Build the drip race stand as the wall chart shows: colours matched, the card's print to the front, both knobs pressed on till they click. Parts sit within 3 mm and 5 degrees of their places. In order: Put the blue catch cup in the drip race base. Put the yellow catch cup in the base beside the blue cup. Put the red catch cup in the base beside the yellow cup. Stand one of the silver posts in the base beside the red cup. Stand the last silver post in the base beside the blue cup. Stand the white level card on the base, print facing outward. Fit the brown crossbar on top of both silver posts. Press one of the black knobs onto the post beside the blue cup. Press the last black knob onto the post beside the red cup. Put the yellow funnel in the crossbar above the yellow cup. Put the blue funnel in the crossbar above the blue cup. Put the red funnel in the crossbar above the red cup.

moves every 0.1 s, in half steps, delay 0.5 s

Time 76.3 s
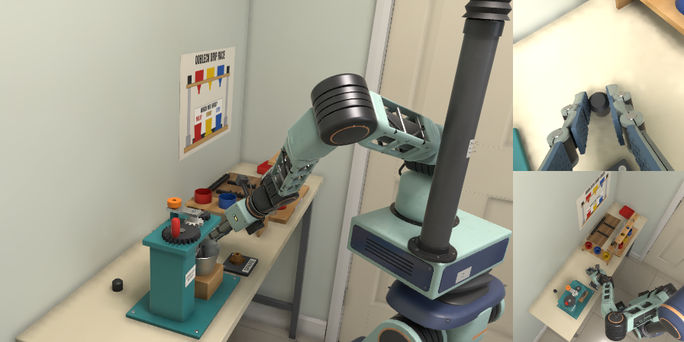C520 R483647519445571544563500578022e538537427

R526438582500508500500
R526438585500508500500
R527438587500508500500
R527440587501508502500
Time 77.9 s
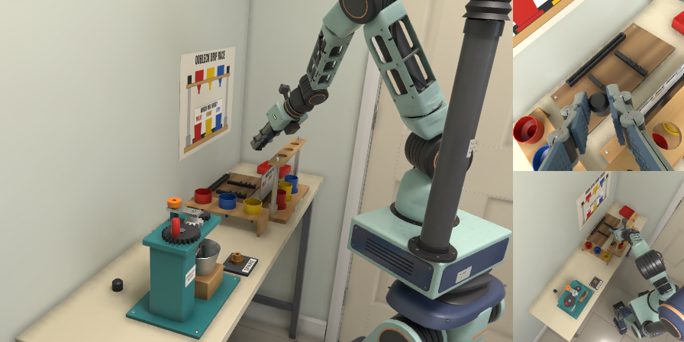C520 R513599590456571555578500563022e554493486

R577500572500508500500e495522561
R575500570500508500500e499524562
R561500559500506500500e502520553
R545498543502506499500e502516540
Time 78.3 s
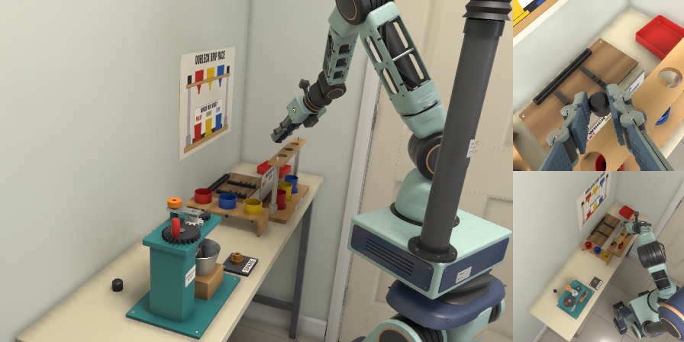C520 R528598605458571557581500559022e554494496

R525498524
R509500508
hold
hold
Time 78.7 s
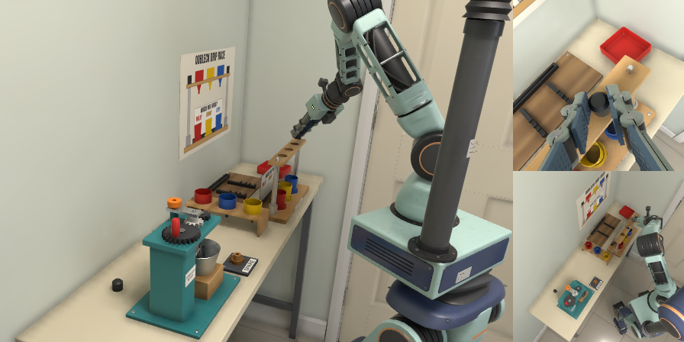C520 R546598622462571559584501554022e553500512

R492500512
R486502524
R483504530498500501500
R484502528
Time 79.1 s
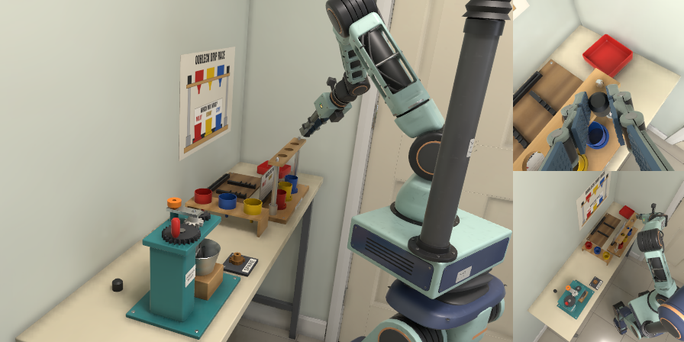C520 R551598627463571560585500552022e553501515

R484500528
R485502525
R493506516
R498510507
